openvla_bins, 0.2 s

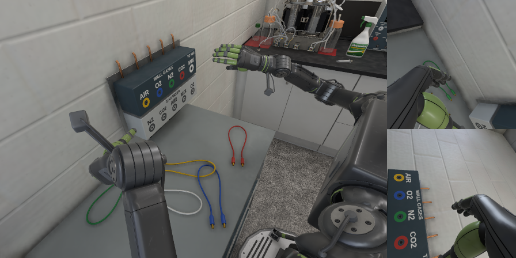R 114 -256 774, -82 -16 54, -54 -4 -84, 96, tips 15 -12 123, 21 106 124, 4 106 125, -13 107 122, -28 104 102. L -192 47 490, -10 -33 94, 74 -65 -15, 96, tips 15 12 123, 21 -106 124, 4 -106 125, -13 -107 122, -28 -104 102. Base. Camera 694, -4 -75 -66

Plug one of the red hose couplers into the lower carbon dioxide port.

127 190 156 50 153 88 255 128 128 128 128 128 128 128 128 128 128 128 128 128 128 128 128 128 128 128 128 128 255 128 128 128 128 128 128 128 128 128 128 128 128 128 128 128 128 128 128
